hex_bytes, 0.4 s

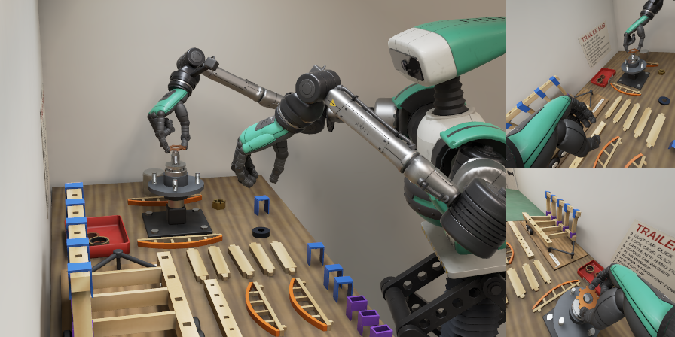R -171 484 1650, 21 94 -27, -74 -3 -67, 20, tips 15 22 124, 15 70 125, 6 45 63, -10 42 56, -22 42 51. L 28 426 1275, 7 97 25, 97 0 -25, 22, tips 15 -28 125, 21 -65 126, 4 -65 125, -13 -66 122, -27 -68 109. Base. Camera 1541, 1 31 95, 100 -2 0

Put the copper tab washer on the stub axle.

7CD818898800800800F2C800800800800800800800800800800800800800800800800800800800800800C40800800800800800800800800800800800800800800800800800800
